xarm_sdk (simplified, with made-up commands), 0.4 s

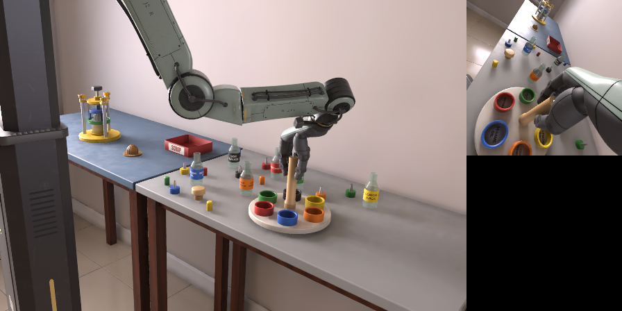R 528 -111 134, 1 0 -100, 14 99 0, 21, tips 20 34 149, 31 76 150, 8 74 150, -13 48 79. Base. Camera -277 -937 561, 56 77 -32, 82 -58 4
arm.set_servo_cartesian([528.2, -111.5, 133.6, 180.0, 0.6, 171.9])
arm.set_gripper_position(158)
arm.move_thumb(19.8, 34.3, 148.6)
arm.move_index(30.7, 75.6, 150.0)
arm.move_middle(7.8, 73.9, 150.0)
arm.move_ring(-13.4, 48.5, 79.3)
base.move(0.0, 0.0, 0.0)

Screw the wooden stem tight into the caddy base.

arm.set_servo_cartesian([526.8, -111.1, 133.2, 180.2, -0.3, 160.7])
arm.set_gripper_position(10)
arm.move_thumb(21.8, 63.3, 139.3)
arm.move_index(28.8, 63.5, 146.0)
arm.move_middle(7.8, 62.3, 144.9)
arm.move_ring(-13.5, 48.6, 74.6)
